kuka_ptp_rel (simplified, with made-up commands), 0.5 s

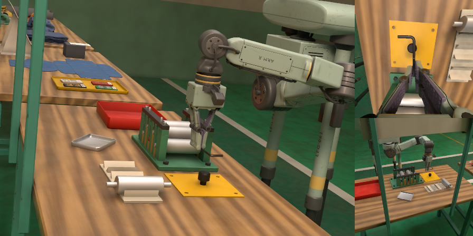R joints -93 105 76 108 71 98 -108, 589 266 102, 0 0 -100, 100 -1 0, 5. Torso joints 618. Base. Camera 1219 1563 474, -39 -90 -22, -92 37 13

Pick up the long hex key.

PTP_REL {A1 -0.95, A2 -2.54, A3 3.60, A4 2.23, A5 3.48, A6 -2.92, A7 0.00}
GRIP(0.0)
